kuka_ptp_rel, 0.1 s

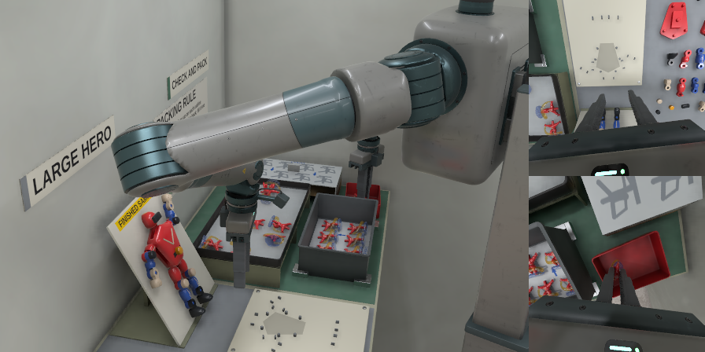R joints 16 61 -45 107 -125 76 43, 432 -435 53, 0 0 -100, -11 -99 0, 13. L joints 75 54 -114 131 -122 70 113, 394 258 152, 0 0 -100, -47 88 0, 54. Torso joints 911. Base. Camera -278 1175 907, 51 -75 -41, -82 -57 2

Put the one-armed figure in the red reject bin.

R: PTP_REL {A1 0.06, A2 -0.03, A3 -0.01, A4 -0.08, A5 0.09, A6 0.05, A7 -0.08}
R: GRIP(23.5)
